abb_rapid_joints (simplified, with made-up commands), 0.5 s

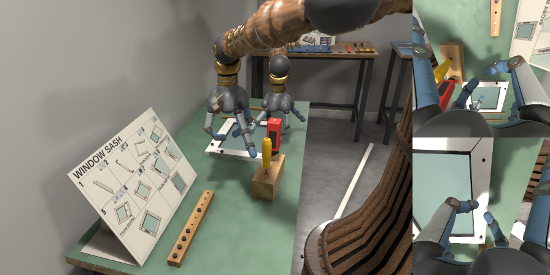R joints 34 78 -122 121 62 -70 -34, 460 -67 50, 0 0 -100, -64 77 0, 24, tips 0 -22 179, 146 0 158, 0 22 179, -146 0 157. L joints 57 93 -109 115 84 -71 -83, 600 285 192, 0 0 -100, 79 61 0, 22, tips 0 21 163, 144 0 159, 0 -21 163, -146 0 158. Torso joints 468. Base. Camera 442 1147 653, 23 -86 -46, -97 -23 -6
T_ROB_R: MoveAbsJ [33.6,78.1,-122.1,121.2,61.7,-70.3,-33.9], v10, fine, tool0;
T_ROB_R: g_MoveTo 23.8;
T_ROB_R: Set_thumb [0.0,-21.8,179.0];
T_ROB_R: Set_index [145.9,0.0,157.7];
T_ROB_R: Set_middle [-0.2,21.5,179.0];
T_ROB_R: Set_ring [-146.3,0.2,157.0];
T_ROB_L: MoveAbsJ [56.9,92.7,-109.4,115.2,83.5,-71.4,-83.3], v10, fine, tool0;
T_ROB_L: g_MoveTo 21.7;
T_ROB_L: Set_thumb [0.0,20.5,163.2];
T_ROB_L: Set_index [144.2,0.3,159.2];
T_ROB_L: Set_middle [0.0,-20.7,162.6];
T_ROB_L: Set_ring [-145.7,0.1,157.6];
Set_torso [468.2];
Set_base [0.0,0.0,0.0];

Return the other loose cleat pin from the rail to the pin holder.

T_ROB_R: MoveAbsJ [33.6,78.2,-122.0,121.4,61.7,-70.3,-33.8], v10, fine, tool0;
T_ROB_R: Set_thumb [0.0,-22.1,179.2];
T_ROB_R: Set_index [145.3,0.0,157.4];
T_ROB_R: Set_middle [-0.2,21.9,179.2];
T_ROB_R: Set_ring [-146.3,0.3,157.0];
T_ROB_L: MoveAbsJ [42.3,89.5,-111.5,109.6,81.6,-69.8,-110.3], v300, fine, tool0;
T_ROB_L: Set_thumb [0.0,20.4,163.2];
T_ROB_L: Set_index [146.5,0.3,157.3];
T_ROB_L: Set_middle [0.0,-20.3,162.6];
T_ROB_L: Set_ring [-146.4,0.1,157.2];
Set_torso [467.0];
